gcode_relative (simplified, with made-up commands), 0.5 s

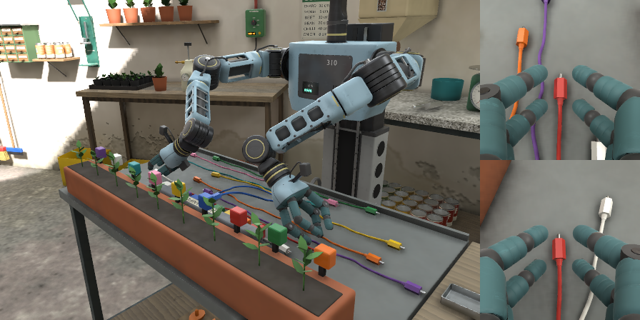R 572 -282 55, 16 -75 -64, -98 -21 0, 21, tips 19 -18 131, 19 19 131, -19 20 131, -19 -22 131. L 544 287 56, 2 77 -64, 100 -3 0, 21, tips 19 18 131, 19 -19 131, -19 -20 131, -19 20 131. Base. Camera 1146 689 478, -65 -68 -34, -72 70 -3

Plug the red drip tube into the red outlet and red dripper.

T1 G91 G1 X1.9 Y-3.7 Z-20.3 A0.0 B0.0 C0.0 S1.3
T1 M100 (thumb) 0.0 9.2 0.0
T1 M100 (index) 0.0 -7.0 0.0
T1 M100 (middle) 0.0 -7.0 0.0
T1 M100 (ring) 0.0 5.6 0.0
T2 G91 G1 X1.8 Y4.5 Z-20.8 A0.0 B0.0 C0.0 S0.0
T2 M100 (thumb) 0.0 -9.3 0.0
T2 M100 (index) 0.0 8.4 0.0
T2 M100 (middle) 0.0 7.0 0.0
T2 M100 (ring) 0.0 -7.0 0.0
